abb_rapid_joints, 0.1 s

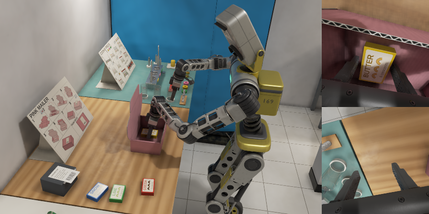R joints 39 57 -44 119 59 -94 47, 416 -265 120, 21 0 -98, 0 100 0, 70. L joints 50 5 -63 73 35 -89 55, 504 5 21, 21 1 -98, -1 100 0, 70. Torso joints 443. Base. Camera 235 1461 1099, 12 -84 -52, -99 -16 3
T_ROB_R: MoveAbsJ [39.0,57.2,-43.7,118.9,58.7,-93.7,47.1], vmax, fine, tool0;
T_ROB_R: g_MoveTo 69.6;
T_ROB_L: MoveAbsJ [50.0,5.4,-62.8,72.6,35.3,-88.7,55.2], vmax, fine, tool0;
T_ROB_L: g_MoveTo 70.0;
Set_torso [443.2];
Set_base [0.0,0.0,0.0];

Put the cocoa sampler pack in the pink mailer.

T_ROB_L: MoveAbsJ [50.3,5.5,-62.6,73.3,35.6,-89.4,55.4], vmax, fine, tool0;
